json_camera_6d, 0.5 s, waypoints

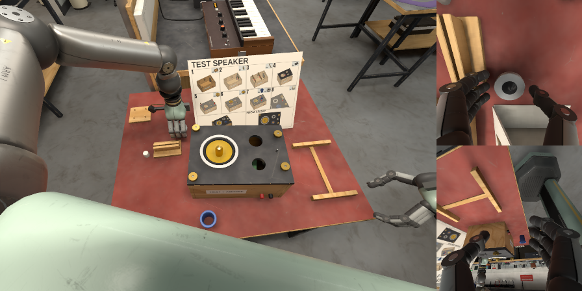R 431 146 509, -57 38 73, -12 84 -52, 70, tips 0 -45 145, 23 44 147, 0 43 147, -23 43 147. L -160 -79 798, -1 54 84, -5 -84 53, 69, tips 0 44 145, 23 -43 147, 0 -42 146, -23 -42 147. Base. Camera 1473, 0 -53 -85
{"right": {"position": [0.431, 0.146, 0.509], "rotation": [0.816, 0.382, 0.434, -0.117, 0.844, -0.523], "gripper": 0.070, "thumb": [0.000, -0.045, 0.145], "index": [0.023, 0.044, 0.147], "middle": [0.000, 0.043, 0.147], "ring": [-0.023, 0.043, 0.147]}, "left": {"position": [-0.160, -0.079, 0.798], "rotation": [-0.999, 0.036, -0.038, -0.051, -0.844, 0.534], "gripper": 0.069, "thumb": [0.000, 0.044, 0.145], "index": [0.023, -0.043, 0.147], "middle": [0.000, -0.042, 0.146], "ring": [-0.023, -0.042, 0.147]}, "base": [0.000, 0.000, 0.000]}

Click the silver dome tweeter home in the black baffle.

{"right": {"position": [0.431, 0.146, 0.508], "rotation": [0.817, 0.386, 0.428, -0.120, 0.840, -0.529], "gripper": 0.071, "thumb": [0.000, -0.045, 0.145], "index": [0.023, 0.043, 0.147], "middle": [0.000, 0.043, 0.147], "ring": [-0.023, 0.044, 0.147]}, "left": {"position": [-0.160, -0.077, 0.801], "rotation": [-0.999, 0.036, -0.038, -0.051, -0.844, 0.533], "gripper": 0.054, "thumb": [0.000, 0.036, 0.145], "index": [0.023, -0.034, 0.147], "middle": [0.000, -0.034, 0.146], "ring": [-0.023, -0.034, 0.147]}, "base": [0.000, 0.000, 0.000]}
